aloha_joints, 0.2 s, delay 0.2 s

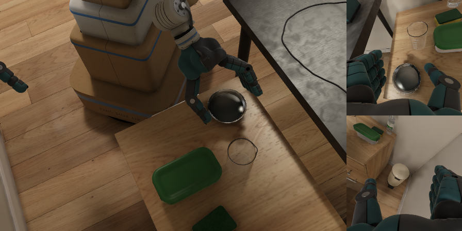R joints 20 -3 104 34 -75 23, 613 -20 236, 56 62 -55, 83 -38 41, 156, tips 0 -96 181, 43 93 184, 14 93 184, -14 93 184, -43 93 184. L joints -15 19 118 -24 -80 137, 374 515 95, 35 65 -68, 72 -64 -25, 116, tips 0 72 181, 43 -70 183, 14 -70 183, -14 -70 183, -43 -70 183. Torso joints 435. Camera 831 602 934, -39 -22 -89, -33 94 -9
[-0.258, 0.337, 2.053, -0.421, -1.391, 2.399, 0.74, 0.000, 0.072, 0.181, 0.043, -0.070, 0.183, 0.014, -0.070, 0.183, -0.014, -0.070, 0.183, -0.043, -0.070, 0.183, 0.341, -0.050, 1.812, 0.591, -1.309, 0.406, 1.00, 0.000, -0.096, 0.181, 0.043, 0.093, 0.184, 0.014, 0.093, 0.184, -0.014, 0.093, 0.184, -0.043, 0.093, 0.184, 0.435]

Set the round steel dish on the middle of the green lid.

[-0.254, 0.352, 2.034, -0.391, -1.404, 2.422, 0.77, 0.000, 0.075, 0.180, 0.043, -0.071, 0.183, 0.014, -0.071, 0.183, -0.014, -0.071, 0.183, -0.043, -0.071, 0.183, 0.341, -0.050, 1.812, 0.591, -1.309, 0.406, 1.00, 0.000, -0.096, 0.181, 0.043, 0.093, 0.184, 0.014, 0.093, 0.184, -0.014, 0.093, 0.184, -0.043, 0.093, 0.184, 0.435]
